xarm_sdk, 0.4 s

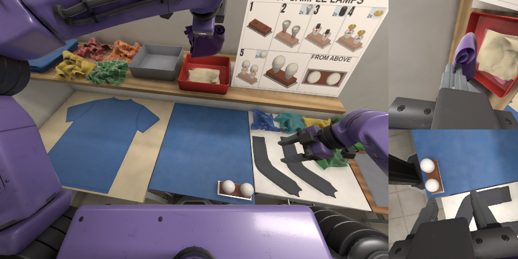R 310 -336 330, 8 41 -91, 98 -20 0, 60. L 592 -37 615, 78 -11 -61, -61 9 -79, 4. Base. Head 0 57. Camera 120 0 780, 54 0 -84, 0 -100 0
right.set_servo_cartesian([310.4, -336.1, 330.2, -179.9, -24.5, 78.6])
right.set_gripper_position(538)
left.set_servo_cartesian([592.3, -37.3, 615.0, -127.9, 0.1, -98.4])
left.set_gripper_position(32)
base.move(0.0, 0.0, 0.0)
head.move(0.0, 57.4)

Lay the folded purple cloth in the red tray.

right.set_servo_cartesian([310.1, -336.0, 330.4, -179.9, -24.5, 78.6])
left.set_servo_cartesian([614.8, -42.1, 612.0, -126.4, -0.2, -98.4])
left.set_gripper_position(55)
head.move(0.1, 57.4)
